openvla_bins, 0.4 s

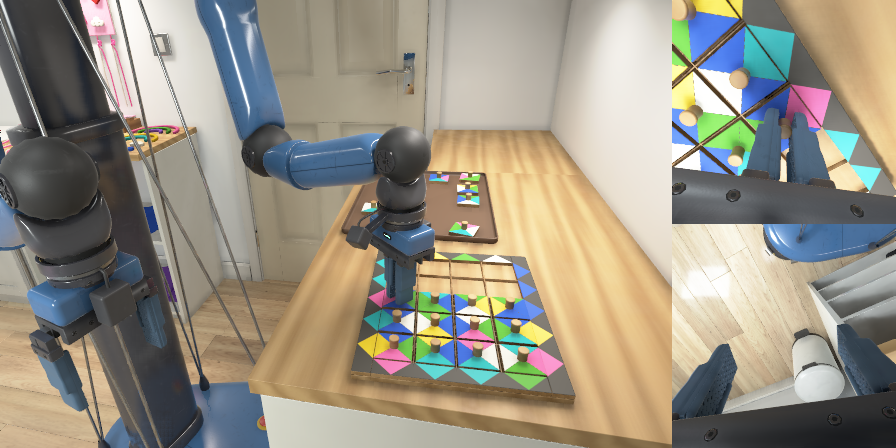R -248 159 493, 5 90 44, 48 -41 77, 94. L 100 107 681, 5 90 44, -52 -36 77, 12. Base. Camera 430, -5 -90 -44

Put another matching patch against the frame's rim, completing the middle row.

128 128 128 128 128 128 255 128 128 128 128 127 128 96 128 128 128
